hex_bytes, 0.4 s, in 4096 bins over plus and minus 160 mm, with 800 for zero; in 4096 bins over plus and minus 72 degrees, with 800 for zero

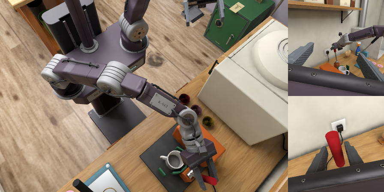R 233 743 15, 37 57 -73, -87 -5 -48, 43. L 227 520 558, -3 7 -100, -97 23 4, 110. Camera 1029, 0 90 43, 100 -1 0

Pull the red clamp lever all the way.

7FE8057F87FB7FE7FFFF6802804804800800800000
